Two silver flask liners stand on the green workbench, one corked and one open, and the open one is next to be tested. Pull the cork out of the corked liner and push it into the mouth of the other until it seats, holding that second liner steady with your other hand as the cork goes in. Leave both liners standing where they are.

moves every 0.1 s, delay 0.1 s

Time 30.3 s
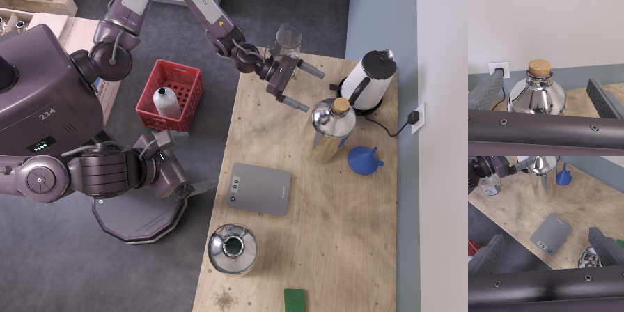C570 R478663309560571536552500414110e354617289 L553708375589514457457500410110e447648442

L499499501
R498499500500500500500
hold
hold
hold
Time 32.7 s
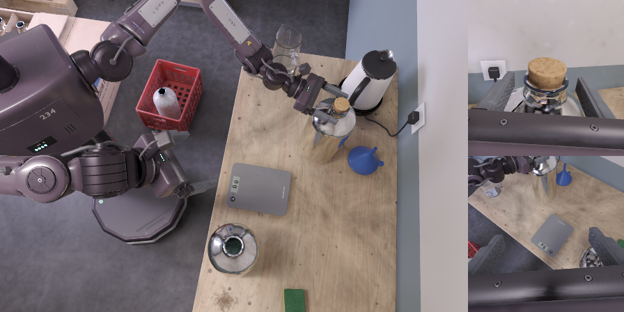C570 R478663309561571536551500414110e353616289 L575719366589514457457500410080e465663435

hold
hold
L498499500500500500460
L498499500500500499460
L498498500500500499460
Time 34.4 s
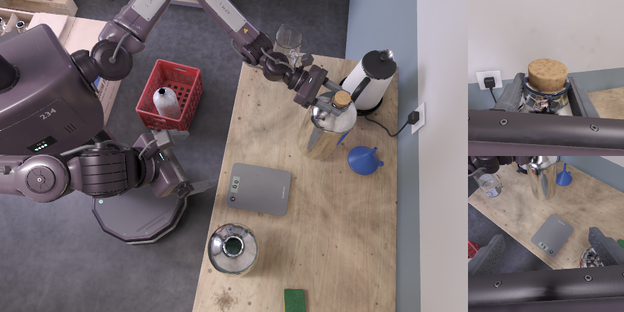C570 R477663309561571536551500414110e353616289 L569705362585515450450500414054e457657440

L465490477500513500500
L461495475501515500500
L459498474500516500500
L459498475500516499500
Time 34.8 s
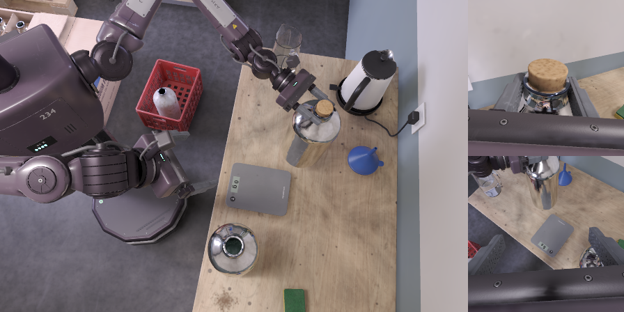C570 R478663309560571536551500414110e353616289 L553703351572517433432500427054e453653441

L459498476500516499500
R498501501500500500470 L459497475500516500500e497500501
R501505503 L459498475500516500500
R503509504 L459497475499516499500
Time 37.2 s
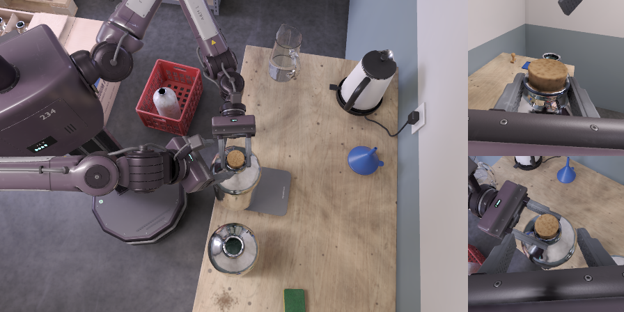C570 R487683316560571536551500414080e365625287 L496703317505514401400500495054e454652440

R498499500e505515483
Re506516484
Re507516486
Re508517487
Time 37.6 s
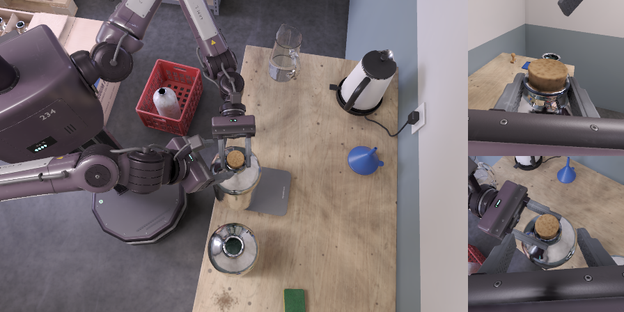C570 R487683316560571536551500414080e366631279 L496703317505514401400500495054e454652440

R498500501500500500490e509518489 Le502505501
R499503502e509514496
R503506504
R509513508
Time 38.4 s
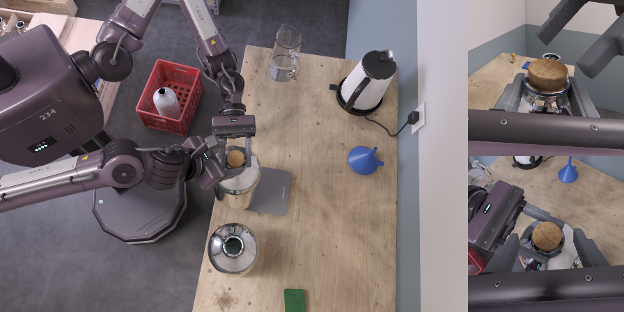C570 R497695321560571537552501414070e376642281 L496703317505514401400500495054e454653440

R504508505
R501503503
hold
hold
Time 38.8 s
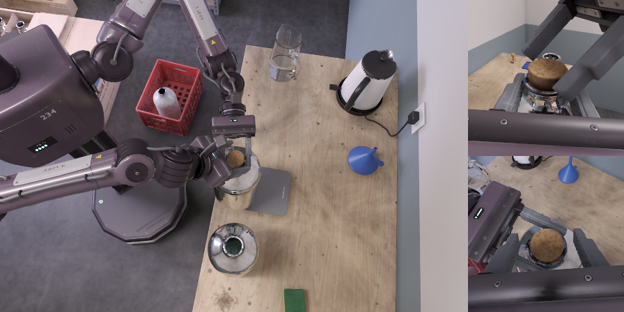C570 R498696322560571536551500414070e378643282 L496703317505514401400500495054e454653440

R498499500500500499460
R498499500500500499460
R497499500500500500460
R497499501500500500460
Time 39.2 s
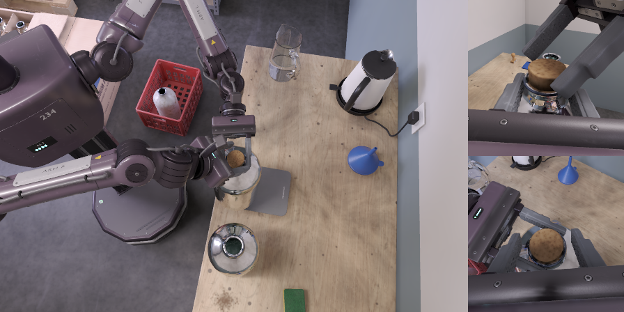C570 R498696322560571537552500414050e378644282 L496703317505514401400500495054e454653440

R497499501500500500460
R497499501500500500490
R498499501500500500490
R498499501500500500490
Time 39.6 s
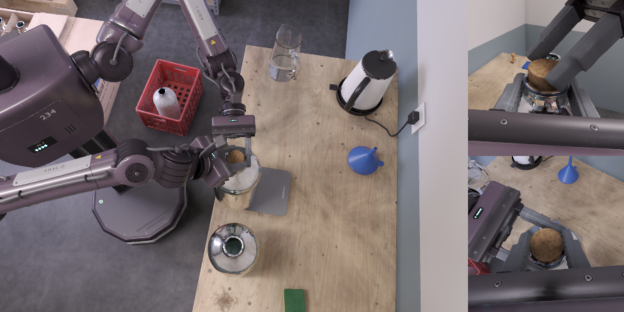C570 R498696322560571536551500414041e378643282 L496703317505514401400500495054e454653440

hold
R497497501
R497495501 L497499500
R497493501 L498501500500500500500
R498492501 L498502501
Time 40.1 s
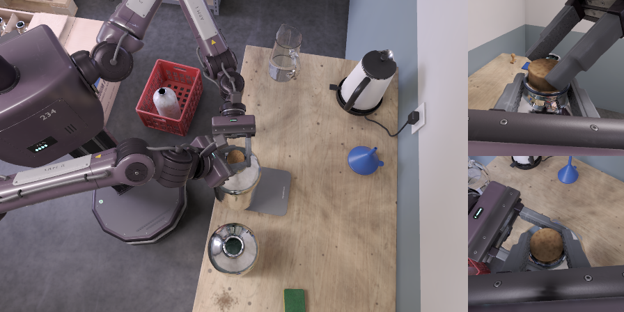C570 R498696322560571536551500414041e378643282 L496703317505513401400500495054e454653440

R498489501 L498504501
R498487501 L498505500
R498486500 L498507500
R497484501 L498509501
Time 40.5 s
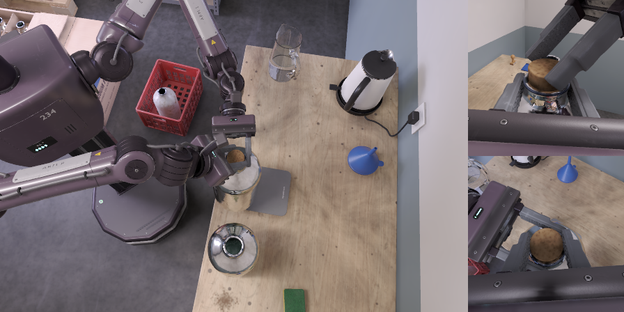C570 R498695322560572535551499414041e378642283 L496702317505512401400500495054e454653440

R497482501 L498511501
R498480501502500498500 L498513501
R498479500 L498515501
R496486498
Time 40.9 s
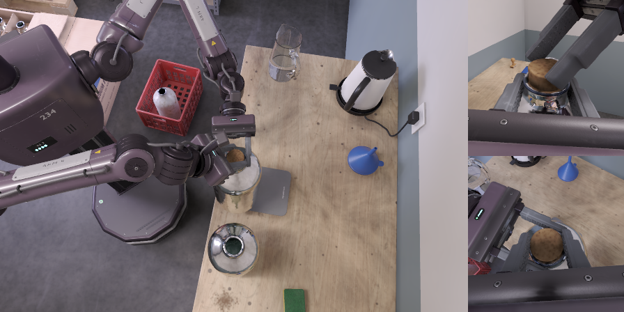C570 R498691323561571536551500414041e377641284 L496706318505514401400500495054e455653440

R496494500 L498499500
R497494500 L498500500
R498492500
R498491501
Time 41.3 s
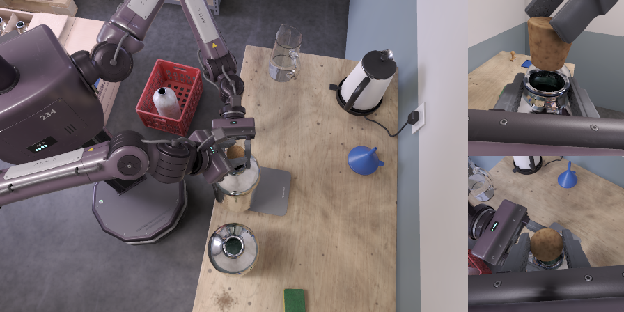C570 R498688322561571536551500414041e377640284 L496707317505514401400500495054e456654439

R497489501e504502504 L498498501
R497488501e504503503 L498498501
R497492499e505503504
R497496500e504504503
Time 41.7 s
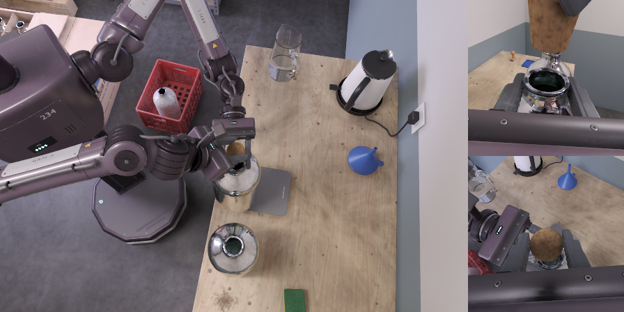C570 R498683322561571536551500414041e377640285 L496707317505514401400500495054e456654439

hold
hold
hold
R497499499500501500500 L499498502
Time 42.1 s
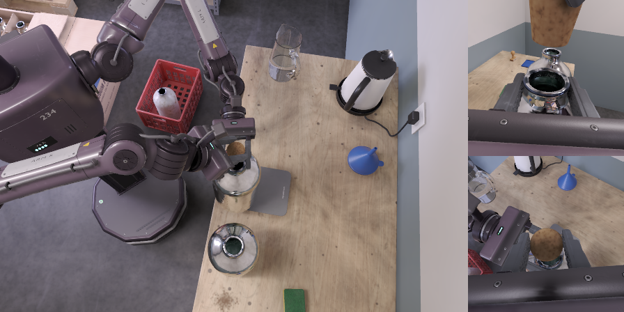C570 R498683322561571536551500414041e378640285 L496707317505514401400500495054e456654439

R497499498500502500500 L502498503500499500500
R497500494499505501500 L509498507500496500500
R496502491499508502500 L516497511500493500500
R495504489499510502500 L525498516500489500500
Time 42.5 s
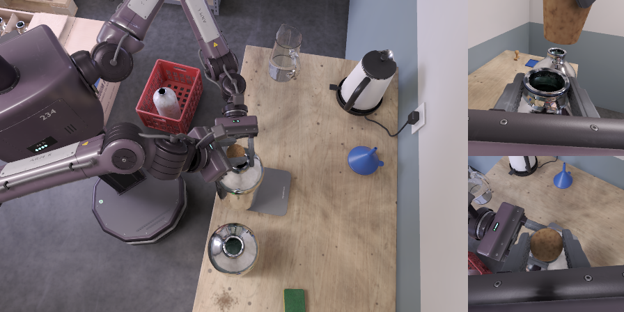C570 R498684320562572531545501411041e377640285 L501707320511514402401500489054e455653440

R495504488499511502500 L531498520501487500500
R496504487499511502500 L535498523501486500500
R496505487499511501500 L538498524500484499500
R496505487500511501500 L538499524500484499500
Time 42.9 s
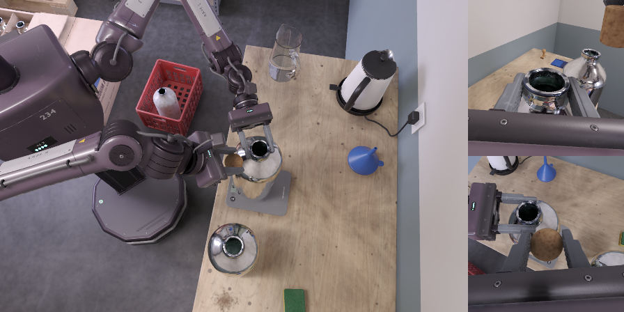C570 R497686314564574520529500404041e376639284 L517707329532515406405500468054e452652441

R496505487500512501500 L538498525500484500500
R495505487499512501500 L537498525500484501500
R495504487499511501500 L536497525500485500500
R495504488499511500500 L537497525500485500500
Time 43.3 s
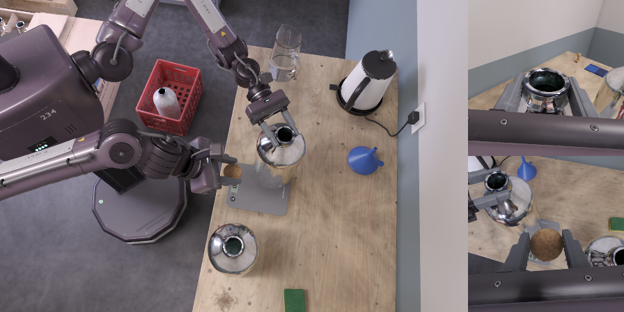C570 R496688308565575508512500401041e376638284 L535707340553516417416500446054e452652441

R495506489500511500500 L537497525500484500500
R496506488500512500500 L537498525500484499500e507509500
R496506487499512499500 L536497525500485499500e508512500
R495506488499511499500 L536497526499485500500e509510498
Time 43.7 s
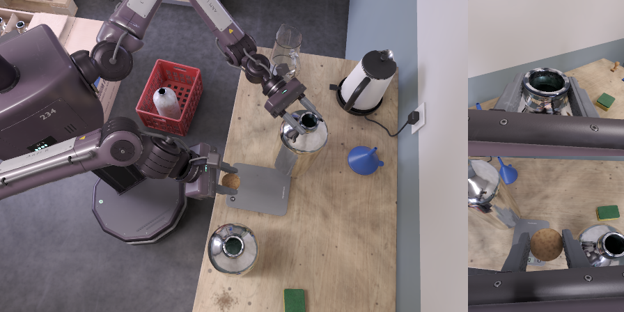C570 R495691303566575496494500400041e376638284 L552707351571516432431501428054e454655441

R495506488500511499500 L535498527499484500500
R495506488500511499500 L534500526500484499500
R495506489499511499500 L532502523499486499500
R495506488499511498500 L526508519499489499500
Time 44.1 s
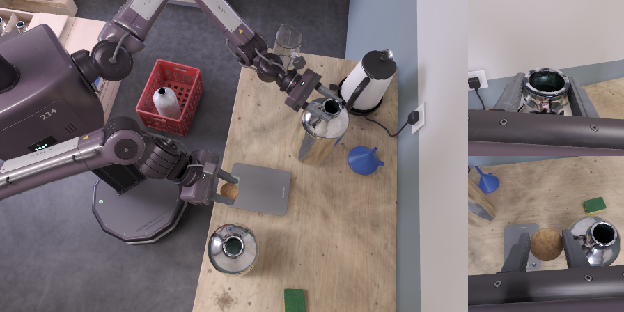C570 R494695297565574484477499403041e377639284 L569708362585514450449500414054e459659439

R496506489499511498500 L518514515500491499500
R495507490500511498500e508509503 L509517509500494500500
R495506491500510498500e509513500 L503516505
R495504492500508498500e508513500 L499513502
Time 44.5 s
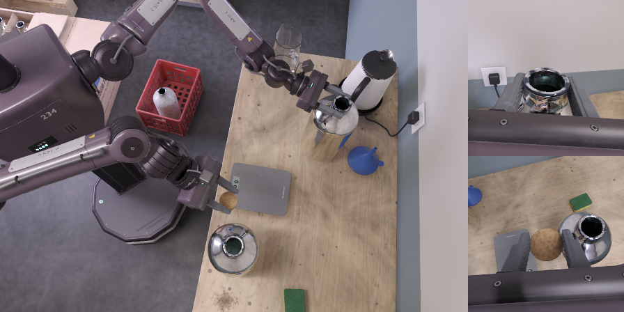C570 R493698293564572473462500408041e378642284 L575716366589514458457500410054e464663437

R496503494499506498500e507510502 L497508500
R496501496499504499500e507509502 L496505499
R497500498e506508502 L497501501500500500531
hold
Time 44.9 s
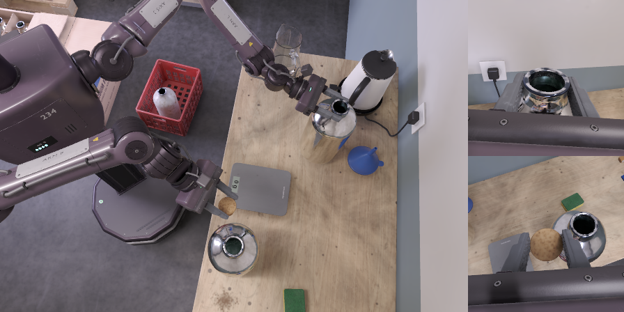C570 R493699290563571469456500410041e380645283 L575719366589514458457500410054e465664436

hold
hold
L498500500
hold
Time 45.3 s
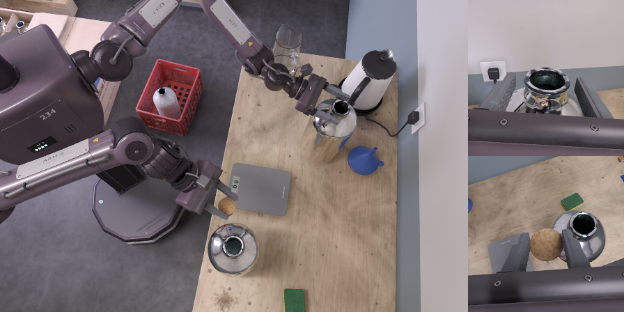C570 R493699291563571469456500410041e380645283 L575719366589514458457500410085e465664436

L498500500
L495498502500501500500
L488495504500502500500
L474490507500505499500
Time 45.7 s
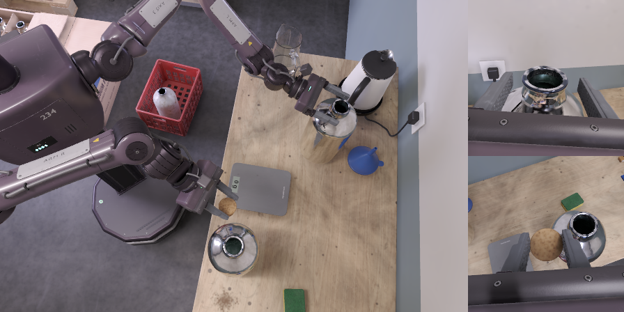C570 R493699290563571469456500410041e380645283 L573719367589514456456500410085e464663437

L461486508499509499500
L452484505499512500500
L446484500499513500500
L445484492499513499500e474481508
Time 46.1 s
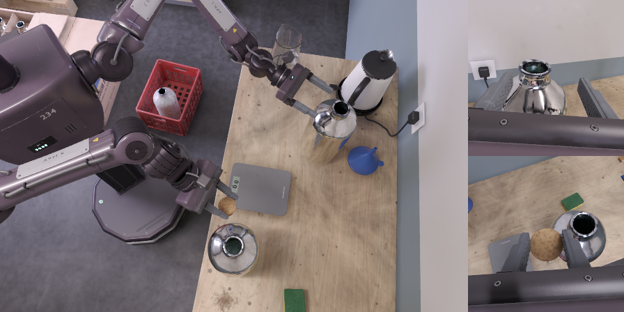C570 R493699291563571469456500410041e380645283 L554713369581513443442499418085e452651441

L446485485499513499500
L448488478499513499500
L450490472499514499500
L453491466499514499500
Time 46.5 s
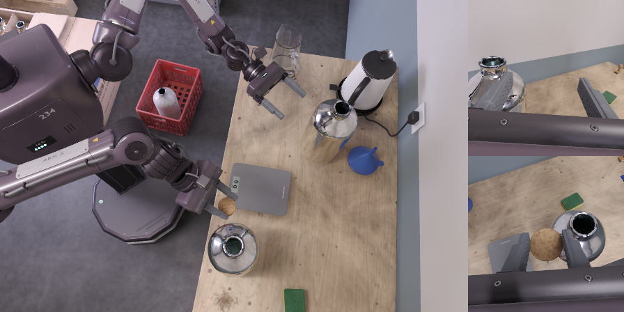C570 R493699290563571469456500410041e380645283 L532707360568511428428499431085e443644442

L455493462499514499500
L457494459499513499500
L460496457499513499500
L464498454498513500500
